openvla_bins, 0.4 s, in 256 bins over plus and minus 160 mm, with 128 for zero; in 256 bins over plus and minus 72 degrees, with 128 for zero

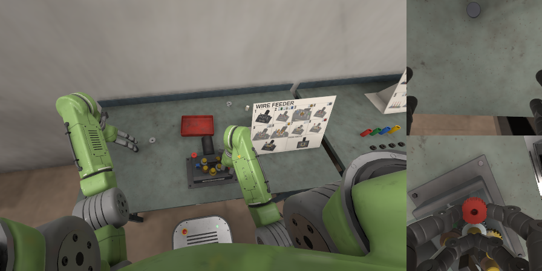R 112 141 743, 0 53 85, -28 81 -51, 19, tips 18 -17 145, 18 18 145, -18 4 145, -18 -5 146. L -368 51 683, 0 53 85, 99 -12 7, 126, tips 18 74 147, 18 -74 147, -18 -74 147, -18 74 147. Base. Head -8 58. Camera 830, 0 -53 -85

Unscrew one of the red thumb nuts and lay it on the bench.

129 134 123 128 98 81 8 128 128 128 128 128 128 128 128 128 128 128 128 128 128 128 128 128 128 255 128 128 128 128 128 128 128 128 128 128 128 128 128 128 128 128 128
